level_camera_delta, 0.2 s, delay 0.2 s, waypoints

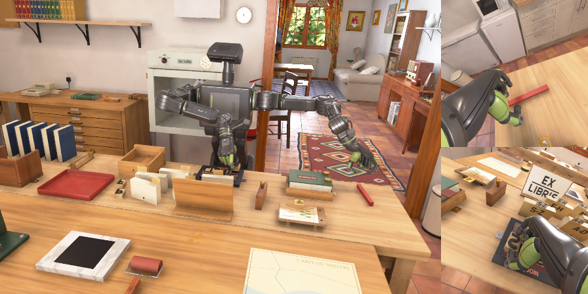R 86 597 1311, 33 94 -8, -21 -1 -98, 24, tips 18 20 106, 16 73 108, 6 45 62, -10 43 56, -22 42 51. L 590 557 1187, -2 96 -29, -100 -1 5, 31, tips 16 -15 108, 16 -79 108, 6 -43 74, -10 -40 66, -21 -39 60. Base. Camera 643, 1 36 93, 100 -3 0

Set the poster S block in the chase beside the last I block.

R497509497497496504485t500506498i501494498m500500500r500499500l501499501 L500500500500500500501t501500500i500500500m500500500r500500499l500500500 B500501500
